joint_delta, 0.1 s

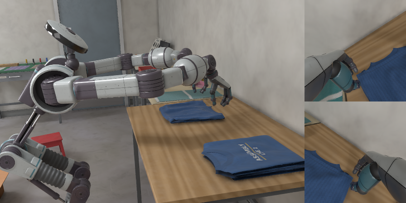R joints 133 32 -93 73 75 -69 44, 969 -151 106, -13 1 -99, 99 1 -13, 29, tips 21 33 153, 30 82 154, 6 83 154. L joints 128 33 -85 73 -110 73 -138, 965 167 102, -13 -1 -99, -99 0 13, 28, tips 21 -34 153, 30 -82 154, 6 -83 154. Torso joints 272. Base. Camera 292 -1666 608, 18 94 -28, 98 -20 -5

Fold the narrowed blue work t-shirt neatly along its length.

R499488499472504501488501t500500500i500500500m500500500 L499489500474502494485500t500500500i500499500m500499500 T499 B500500500
